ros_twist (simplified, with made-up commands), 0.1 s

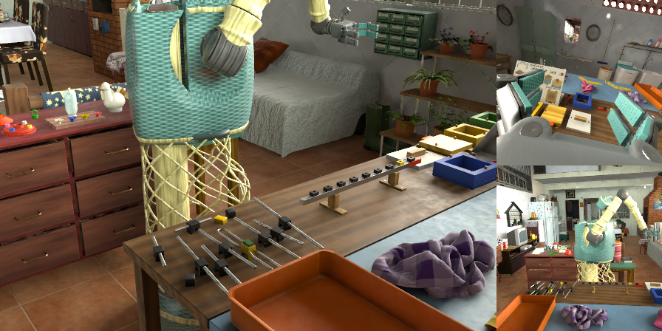R 632 -37 405, 57 -82 -10, -82 -55 -13, 112. Base. Camera -118 -2039 706, 13 92 -37, 99 -14 0

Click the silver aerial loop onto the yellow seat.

twist: {linear: {x: 0.000, y: 0.000, z: 0.000}, angular: {x: 0.00, y: 0.00, z: 0.00}}
gripper: {position: 0.112}
cmd_vel: {linear: {x: 0.000, y: 0.000}, angular: {z: -0.61}}
